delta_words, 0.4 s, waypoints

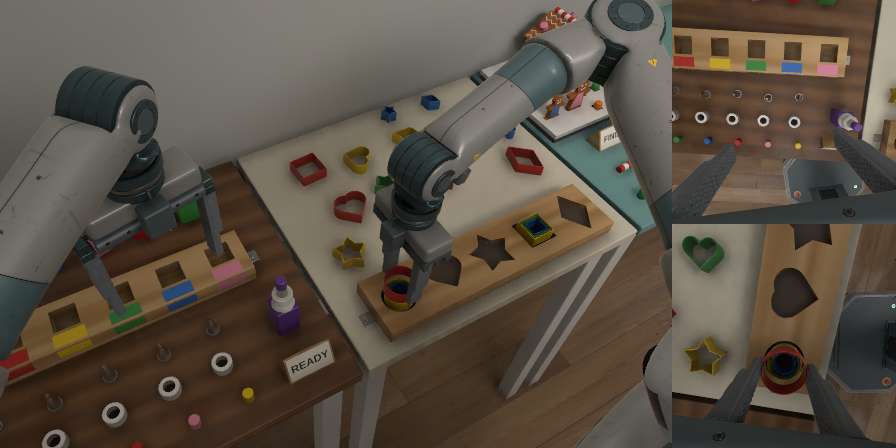R 120 789 526, 0 100 0, 51 0 -86, 57. L -201 612 416, 0 100 0, 76 0 65, 128. Base. Camera 865, 1 78 63, 100 -2 0

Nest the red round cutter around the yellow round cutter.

R right 1 down 27 close 3 L right 0 B500500500
